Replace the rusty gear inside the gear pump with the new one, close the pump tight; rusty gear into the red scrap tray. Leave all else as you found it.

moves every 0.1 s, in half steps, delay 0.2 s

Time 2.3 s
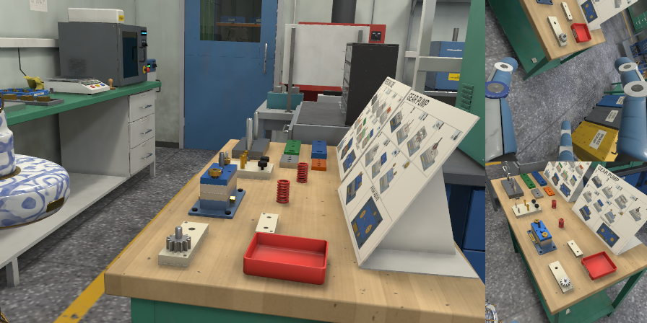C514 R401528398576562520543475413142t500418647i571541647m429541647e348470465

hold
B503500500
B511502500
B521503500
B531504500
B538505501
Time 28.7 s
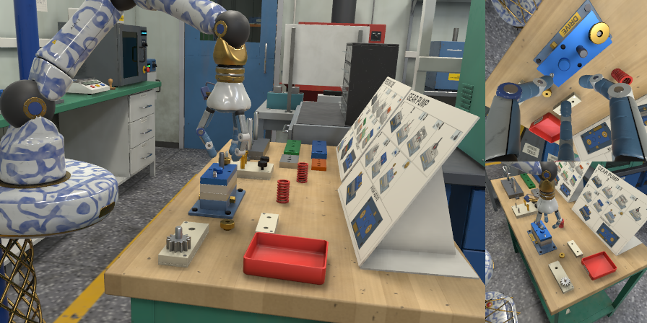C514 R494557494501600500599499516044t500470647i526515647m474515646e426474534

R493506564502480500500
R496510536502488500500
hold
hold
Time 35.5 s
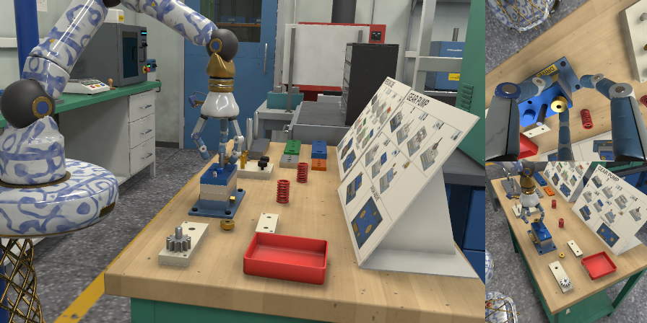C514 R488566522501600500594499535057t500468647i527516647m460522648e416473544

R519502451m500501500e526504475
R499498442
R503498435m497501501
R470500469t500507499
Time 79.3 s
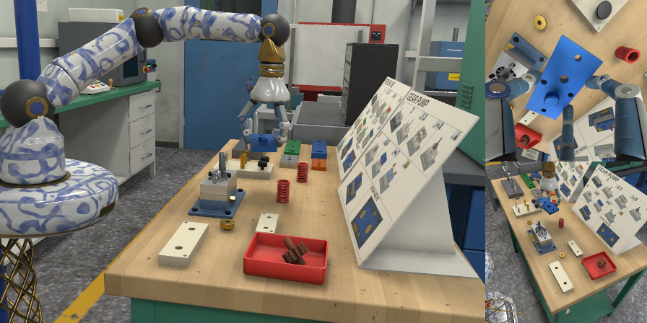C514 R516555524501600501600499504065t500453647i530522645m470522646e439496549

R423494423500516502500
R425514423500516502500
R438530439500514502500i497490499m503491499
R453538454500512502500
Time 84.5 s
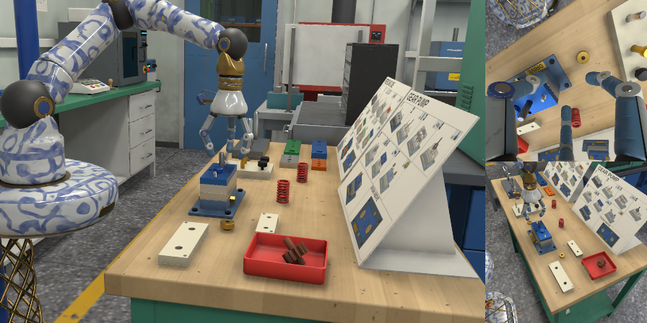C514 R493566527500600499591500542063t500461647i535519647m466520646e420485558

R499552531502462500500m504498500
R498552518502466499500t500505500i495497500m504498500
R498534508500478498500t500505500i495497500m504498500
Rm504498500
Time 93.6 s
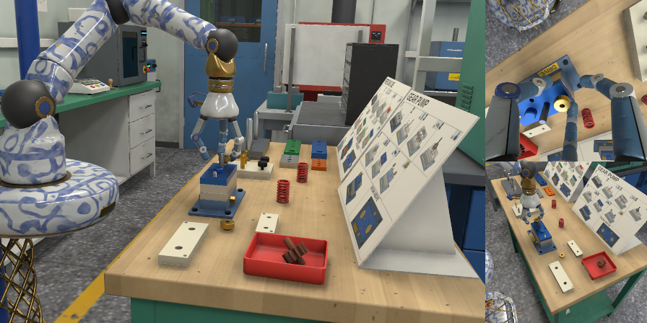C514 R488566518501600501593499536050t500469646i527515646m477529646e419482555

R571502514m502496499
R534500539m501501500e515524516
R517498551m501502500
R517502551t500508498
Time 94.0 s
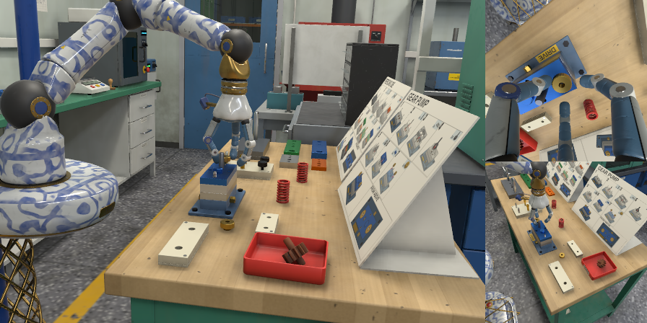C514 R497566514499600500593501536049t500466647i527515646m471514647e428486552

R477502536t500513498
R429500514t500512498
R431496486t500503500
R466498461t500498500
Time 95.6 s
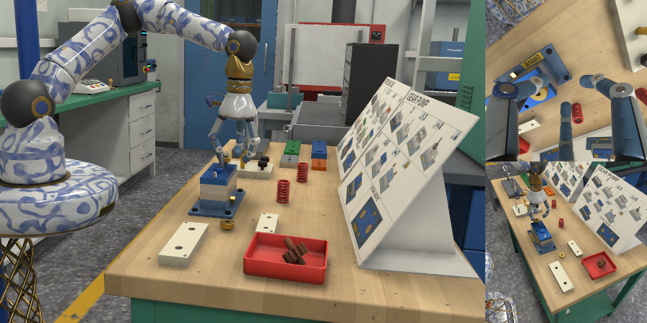C514 R497567523500600500593500536048t500467647i527515646m472516646e425486555

R483502449t500497501
R483500449m497494501e511498488
R524500460m496488501
R572500482m502487499
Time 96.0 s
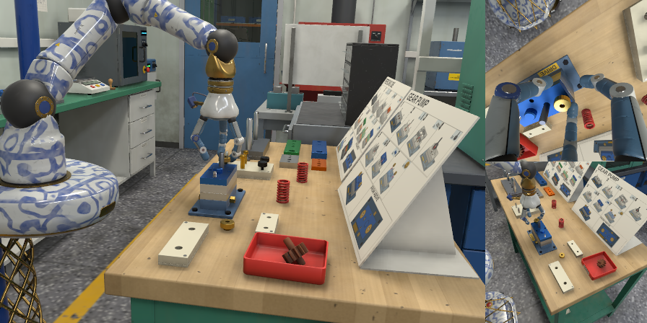C514 R488566518501600501593499536050t500469646i527515646m477529646e419481554

R569502514m500494499
R532500538m500498499
R517498551
R517502551t500508498m500501500
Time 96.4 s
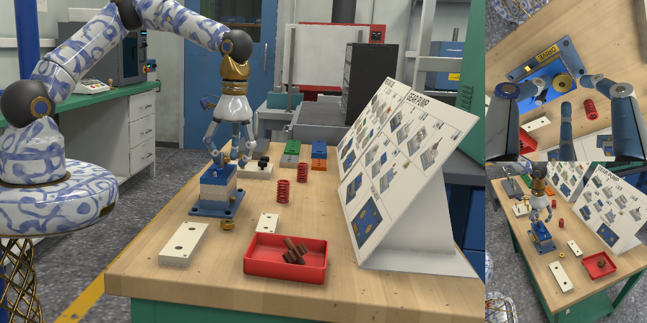C514 R497567513499600500593501536048t500466647i527515646m472515647e428486552

R477502538t500513498
R429498514t500513498
R429496486t500503500
R464500461t500498500
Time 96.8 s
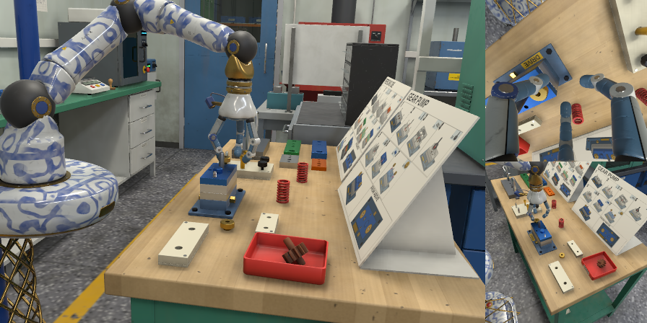C514 R497567523500600500593500536048t500467646i527515646m472515646e425486555

R483502449
R483500449m496495501
R524500460m495488501
R572500482m501486499
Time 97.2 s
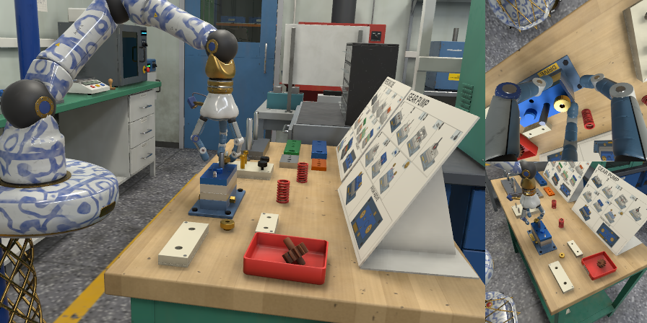C514 R488567518501600501593499537050t500469646i527515646m478529646e419481554

R569502514m500493499
R532500538m500498500
R517498551
R517502551t500508499
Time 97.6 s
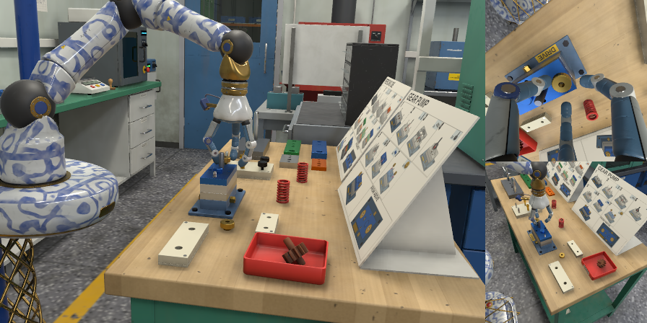C514 R497567514499600500593501536049t500466647i527515646m472515646e428485551

R477502536t500513498
R429500514t500513498m500501500e437474523
R429496488t500503500
R465498463t500498500
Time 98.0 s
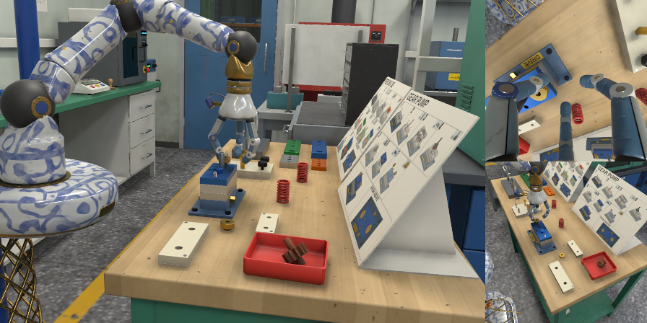C514 R497567523500600500593500536048t500467647i527515646m472515647e425486555

R486502454m500497500
R481500457t500498500m497494500
R480500473m496488500
R488500489m501485499
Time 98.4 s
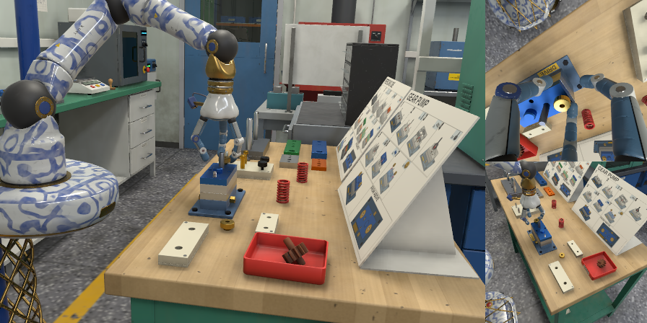C514 R488567518501600501593499536050t500469646i527515646m477528646e419482555

Rm504488498
Rm503491498
R507500497m504493498
R543500489m504495499
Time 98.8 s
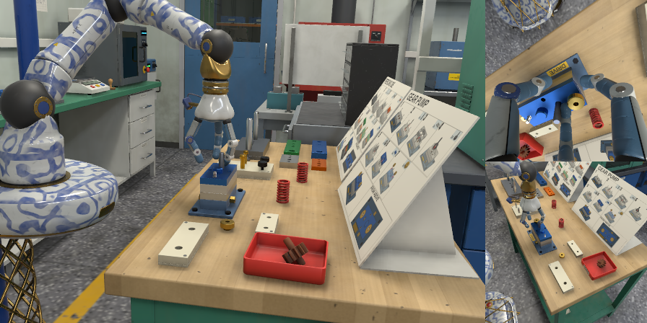C514 R486567514500600501593500536049t500468646i527515646m470516647e419481553

R577500487
R566500509m501502500
R531500536m499505501
R517498551m499506501
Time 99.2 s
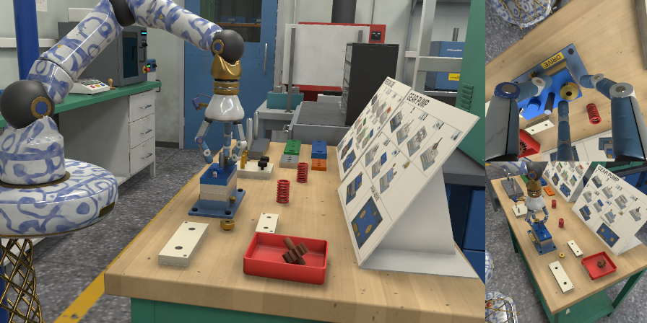C514 R494567513500600500593500536045t500468646i527515646m473510645e426484552

R517500551t500508499
R477500536t500513498
R429500514t500513498
R429498486t500503499m499500500
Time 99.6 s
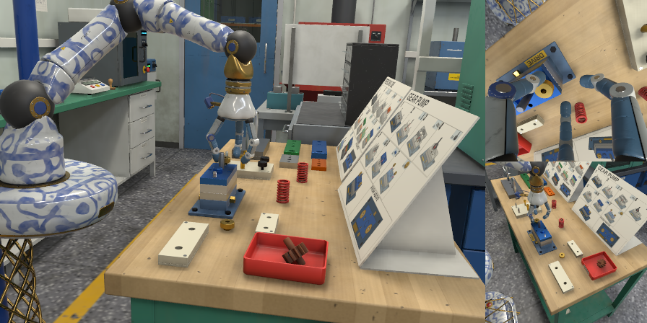C514 R498567521499600500593501536052t500460648i527515646m473515646e427487554

R464500461t500498500
R483502449
R483500449m496495501
R524500460m494488501
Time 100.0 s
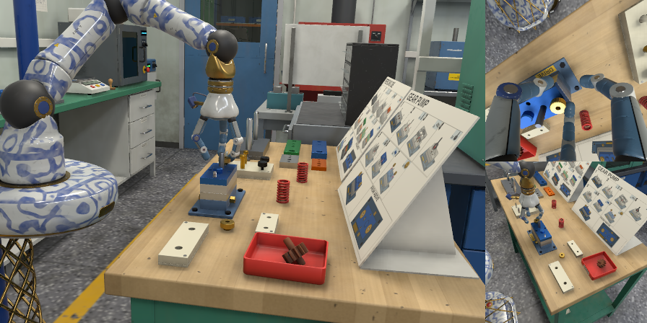C514 R488567520501600501593499536046t500470646i527515646m478523646e418481555

R570500481m501487499
R569502514m500494499
R534500539m500498500
R517498551
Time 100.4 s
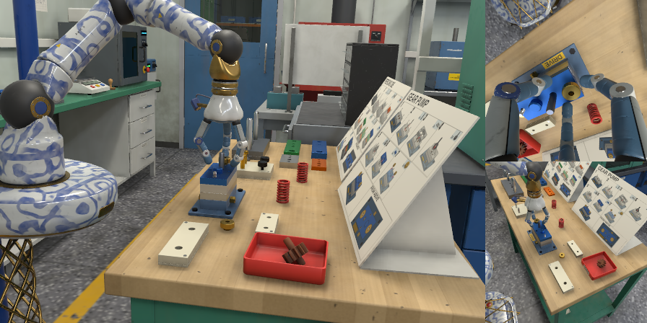C514 R493567513500600501593500536048t500468646i527515646m472517647e425483551

R517500551t500508499
R477500538t500513498e467494525
R429500514t500513498
R429498486t500503499
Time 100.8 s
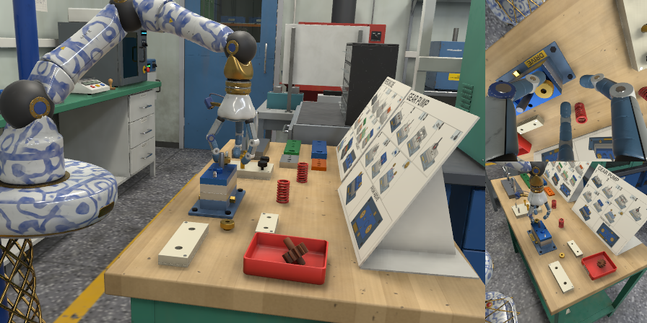C514 R498567521499600500593500536053t500460648i527515646m472515647e427487553

R466500461t500498500
R483502449
R483500449m497495500
R524500460m496488500
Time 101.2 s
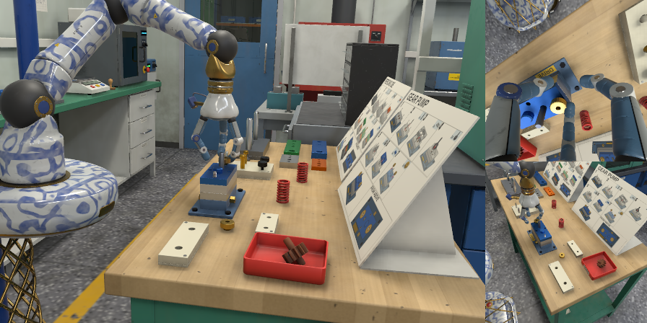C514 R488567520501600501593499536046t500470646i527515646m477523646e419482555

R572500482m502487499
R569502514m500494500
R532500538m500498500
R517498551t500502500
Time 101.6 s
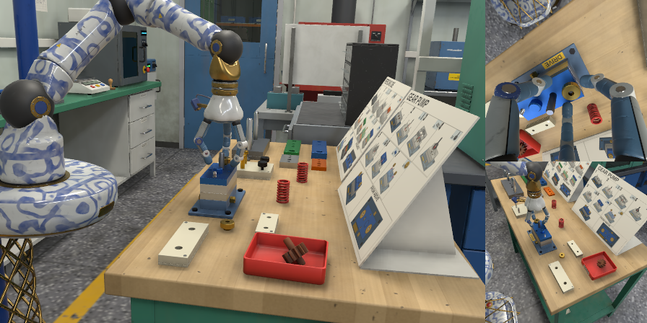C514 R493567513500600501593500536047t500469646i527515646m472517646e426484551

R517500553t500507499m500501500
R477500538t500512498
R429500514t500513497
R431498486t500503499
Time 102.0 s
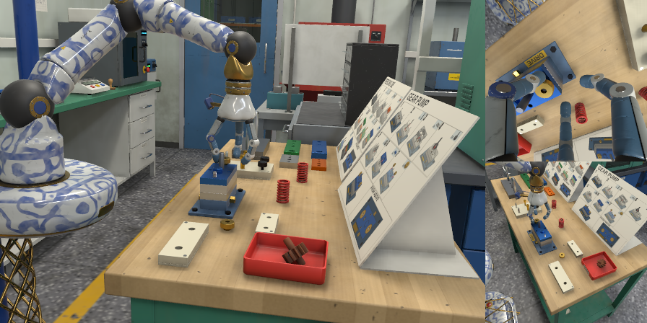C514 R498567521499600500593500536053t500460648i527515646m472515647e427487554

R466500461t500499500
R483502449t500497501
R483500447m497494501
R524500460m496488501
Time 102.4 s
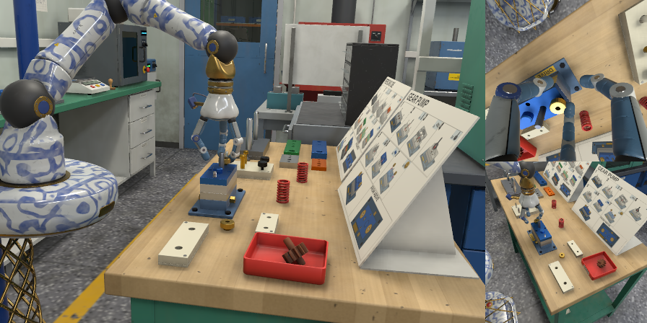C514 R488567520501600501593499536047t500470646i527515646m477523646e418481555

R570500481m501487499
R569502514m500494499
R534500539m500498500
R517498551
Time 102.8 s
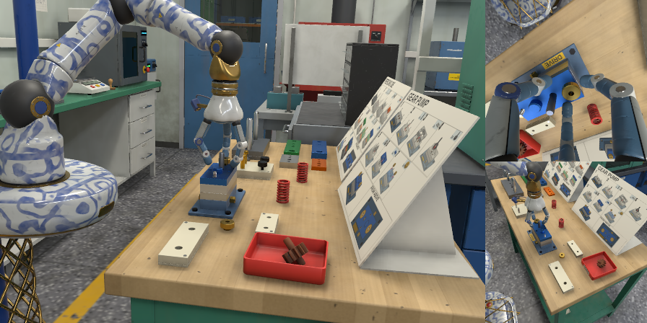C514 R493567513500600501593500536048t500468647i527515646m472517647e425483551

R517500551t500508498m500501500
R477500536t500513498
R429500514t500513498
R429498486t500503500e451472509
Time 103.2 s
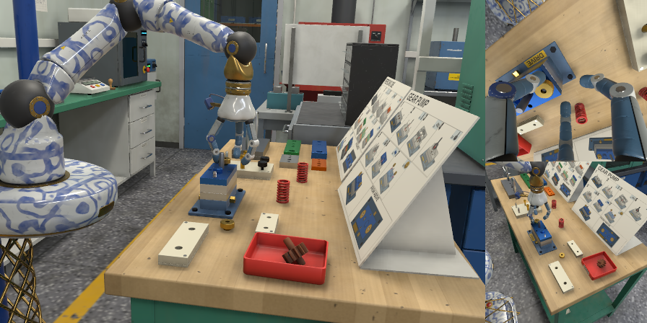C514 R498567521499600500593500536053t500460648i527515646m472515647e427486553

R463498463t500498500
R483502449
R483500449
R524500467m495485500
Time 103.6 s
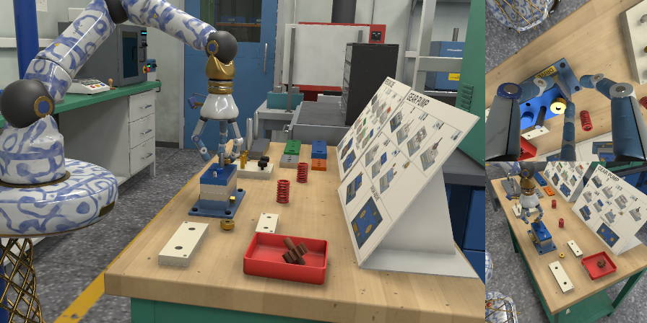C514 R488567520501600501593499536047t500470646i527515646m476524646e419481555

R572500492m500484499
R567502513m501495499
R525500526m501501500
R507498532
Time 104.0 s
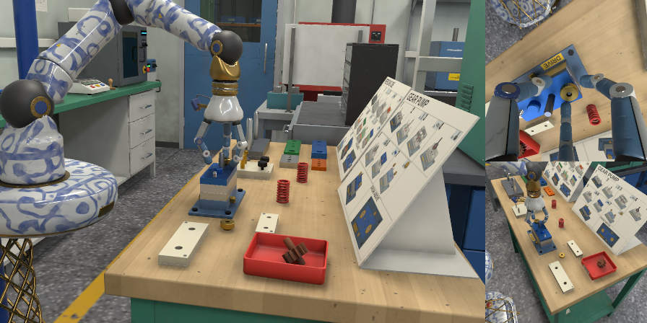C514 R493567514500600501593500536047t500468646i527515646m471515646e425483551

R515502532t500507499
R521500525
R512500517t500512498
R469500511t500514497
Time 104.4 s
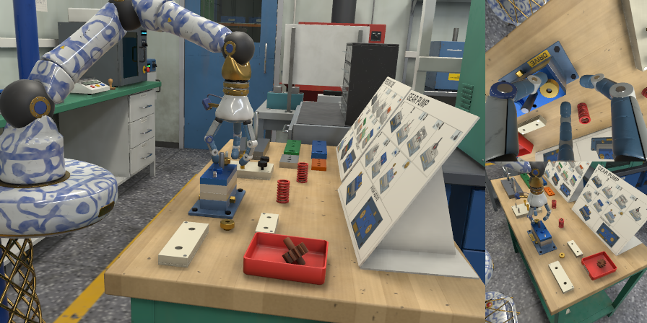C514 R497567519499600500593501536053t500460648i527515646m472515646e427486553

R429500506t500514497
R438496492t500503499
R477498476t500497501
R493502468t500495501
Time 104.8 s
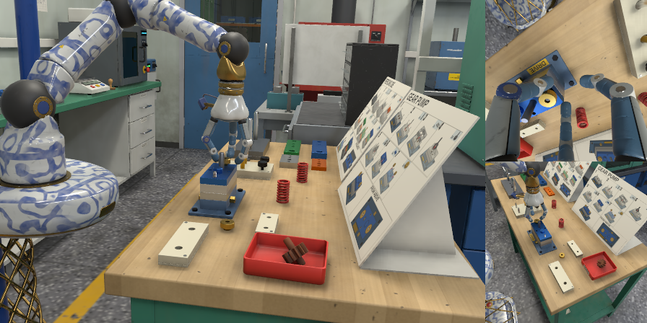C514 R491567522500600501594500535044t500472646i527515646m472516646e421483555

R493500468t500496501m499495500
R526498467m495492501
R562498471m491488501
R554500496m492489500
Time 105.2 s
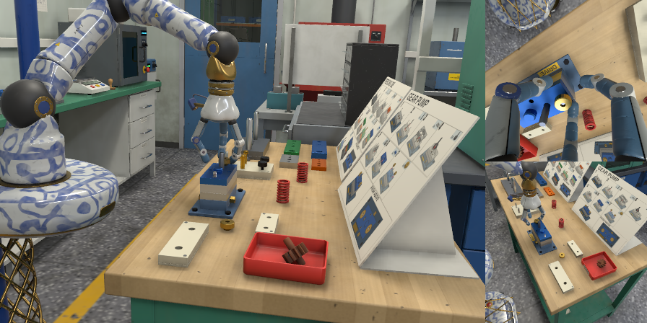C514 R488567518500600501593499537047t500469646i527515646m481527645e420481553

R522500521m498497500
R507498532m500501500
R509502531t500507498
R495502523t500509498
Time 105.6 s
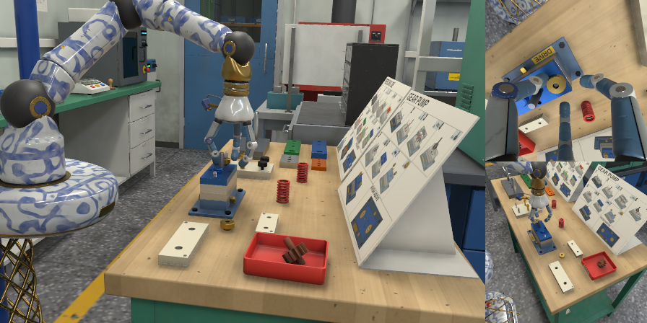C514 R496567516499600500593501536051t500462648i527515646m471514646e427485551

R473500512500498500500t500512497
R468498480500486500500t500510498
R478498454500472500500t500502500
R493500459502478500500t500497501
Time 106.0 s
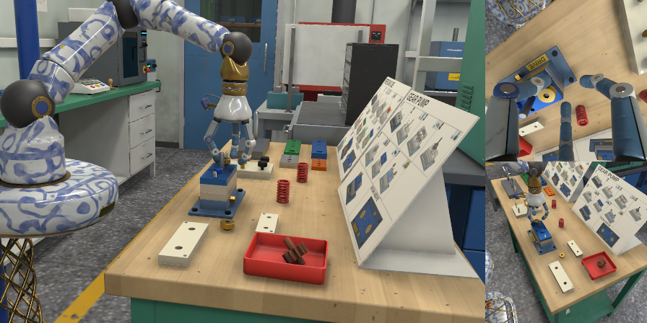C514 R495567520500600500593500536047t500469646i527515646m472516646e424484554

R498500483
hold
R500498500498500500500
R500500500
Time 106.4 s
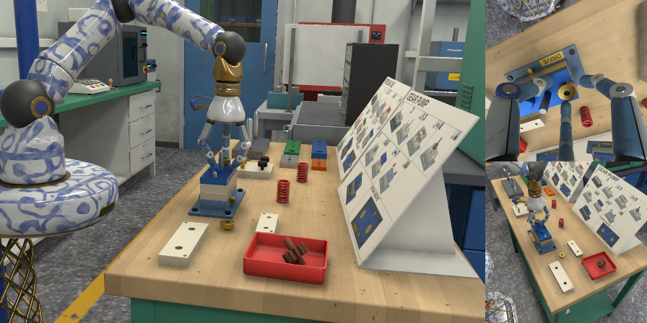C514 R492567514499600501588500548047t500469646i527515646m472516646e424481550

hold
R500500500500494500500
R500500500502466500500
R500500500502442500500
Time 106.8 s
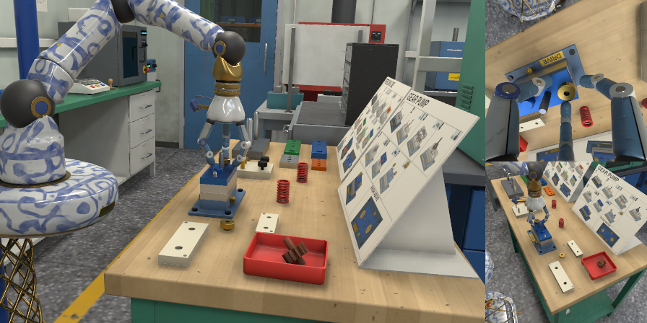C514 R492567514500600500588500548047t500469646i527515646m472516646e424481550

R500498500500454500500
R500498500
hold
Rt500502500i498499500m502499500
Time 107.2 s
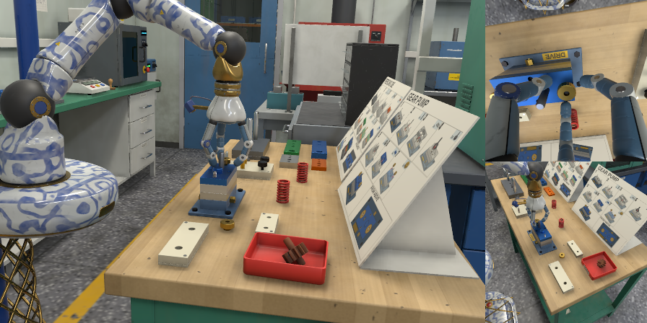C514 R492567514499600501571500571047t500469646i527515646m472516646e423479547

Rt500508500i494497500m507497500
Rt500511500i490495500m510495500
Rt500511500i490495500m510494500
Rt500504499i495497498m505497498
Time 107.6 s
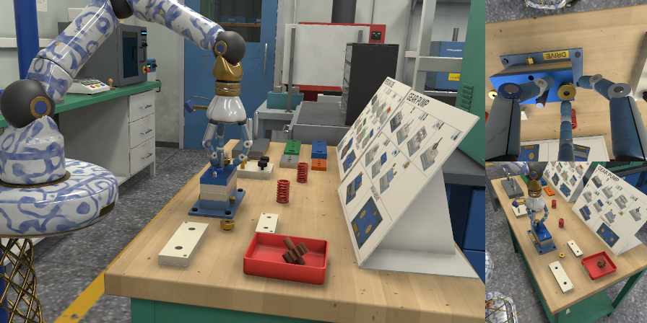C514 R492567514499600500570500571038t500474646i524514646m476514646e423479547

Rt500516493i480488489m520488489
Rt500527483i468481475m533481474
Rt500532478i462479467m539478466
R500498500500504498500t500531479
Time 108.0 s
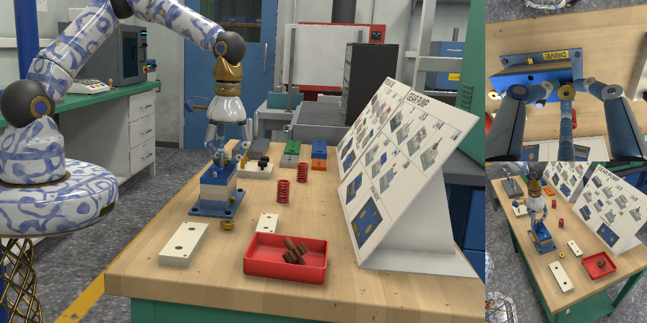C514 R492567514499600500570500571022t500482645i517509645m483510645e423479547

R500498500500528500500t500528482i465481471m536481470
R500498500500556500500t500525485i467483475m534482474
R502498500500570500500t500528481i463482469m537479468
R500496500500568500500t500528482i462485470m534477470
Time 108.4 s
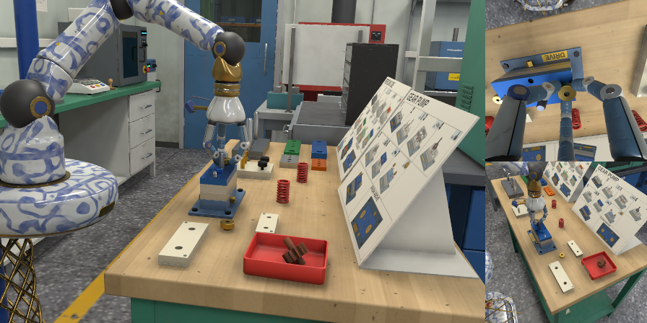C514 R492568514500600500579500562020t500483644i517507645m484511645e423479548

R500496502500544500500t500528481i460488469m533474469
R500496502500518500500t500531478i455488464m533471465
Rt500532476i454489461m534469462
Rt500532477
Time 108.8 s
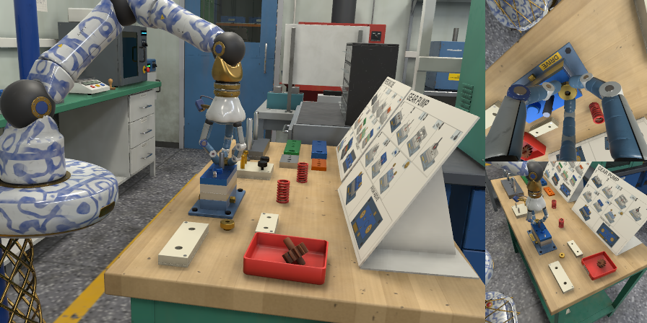C514 R492568513500600501596500528020t500484644i520502644m488514644e424483552

Rt500525484i460488470m531476472
R501496502t500509496i485496494m511490494
Rt500499500i500500501m500500501
Rt500499500i501501500m499500500
Rt500499499i501502499m499500499
Rt500499499i501502499m499500499
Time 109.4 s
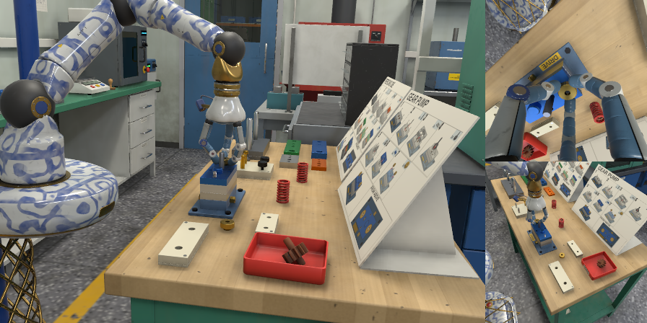C514 R492567513500600501596500527023t500482645i521502645m487515645e424483552

Rt500498499i502502500m498501499
hold
Rt500499500
Rt500499501i501503501m498500501
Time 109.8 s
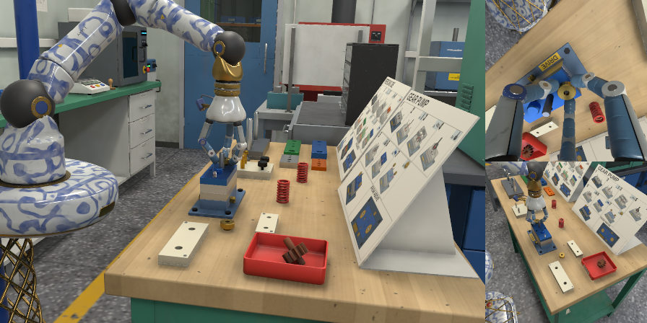C514 R492567514500600501596500527027t500479644i522503644m485516645e424483552

Rt500497501i500506501m495499501
Rt500496502i500507502m494498502
Ri500506501
R500494500t500497501m497499501
R500468498500504500500i500502500
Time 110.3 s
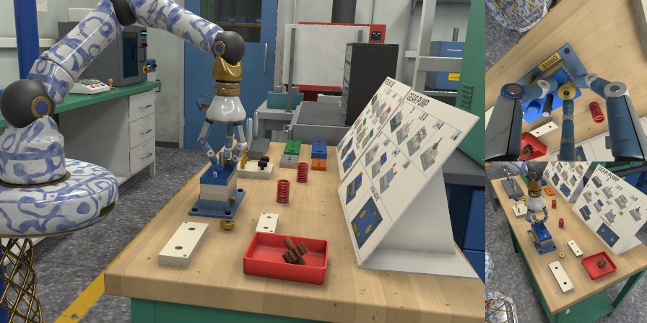C514 R492567514500600501596500527033t500476645i523509646m480515646e424483552

R501436494500508500500e489488495
R501414476500514500500i500501500m499500500
R503410451500520502500
R506440419500524502500
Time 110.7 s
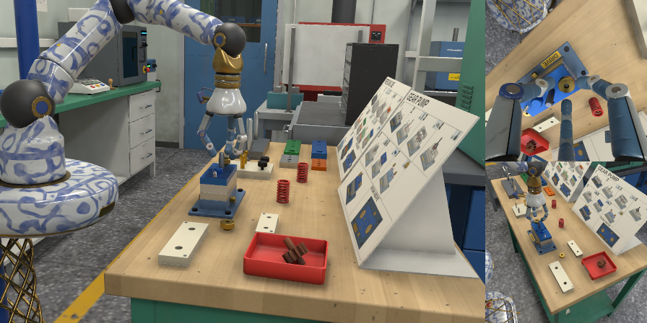C514 R492561513500600501597500524037t500473646i523513646m477514646e423481551

R509480397500524500500
R509520391500522500500
R508544393500522500500
R507564399500524500500
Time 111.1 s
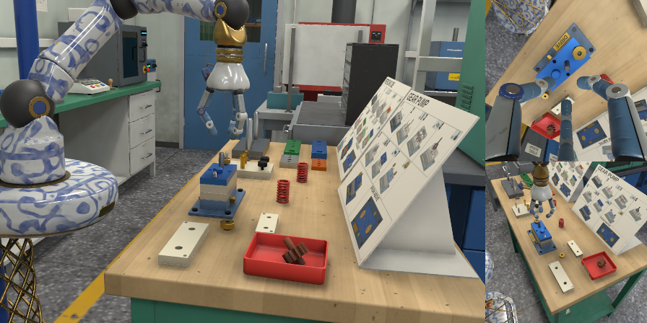C514 R493549499500600501600500509038t500473646i523513646m477514646e427479544

R507572407498524500500
R505580415498522500500
R503586423498522500500
R504586439499520498500
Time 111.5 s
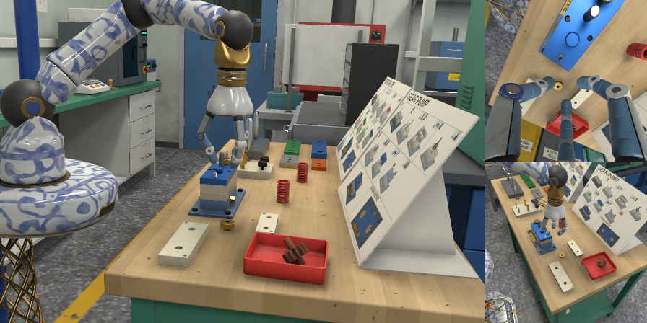C514 R495560478499600501600501493038t500473646i523513646m477514646e440485534

R503576460499518498500
R500546482
R499520494
hold
